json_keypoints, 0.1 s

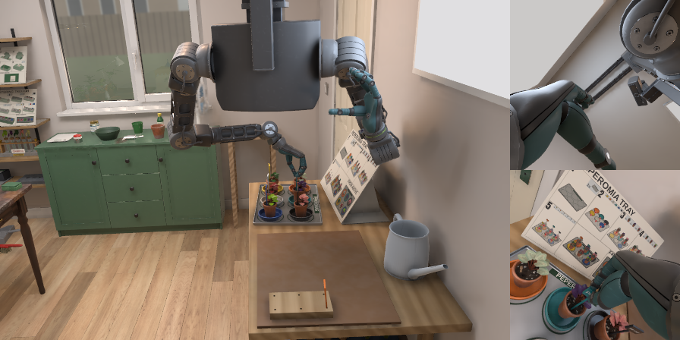R -279 72 1048, 10 7 -99, -8 99 6, 0, tips 15 43 124, 21 55 126, 3 56 125, -13 49 121. L 235 227 1481, 34 -84 42, -1 -45 -89, 96, tips 15 12 123, 21 -106 124, 4 -106 125, -13 -107 122. Base. Camera 1347 162 1688, -92 -15 -36, -14 99 -4
{"right": {"points": [-290.5, 64.2, 1167.5, -277.7, 62.5, 1047.8, -279.4, 82.4, 1049.0], "thumb": [14.5, 42.5, 124.2], "index": [21.1, 55.3, 125.6], "middle": [2.6, 55.6, 125.1], "ring": [-13.0, 49.0, 121.4]}, "left": {"points": [193.2, 327.3, 1431.1, 234.0, 200.5, 1429.7, 235.0, 252.7, 1533.3], "thumb": [15.1, 12.0, 123.1], "index": [21.1, -105.7, 124.2], "middle": [4.0, -106.2, 125.3], "ring": [-12.5, -106.9, 121.5]}, "base": [0.0, 0.0, 0.000]}

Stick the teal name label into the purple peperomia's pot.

{"right": {"points": [-290.8, 64.5, 1167.5, -278.0, 62.9, 1047.7, -279.7, 82.8, 1049.0], "thumb": [20.4, 81.5, 101.2], "index": [19.2, 31.4, 113.6], "middle": [4.7, 42.8, 118.7]}, "left": {"points": [193.1, 327.3, 1431.0, 234.0, 200.5, 1429.6, 235.0, 252.7, 1533.2]}, "base": [-0.2, -0.1, 0.000]}
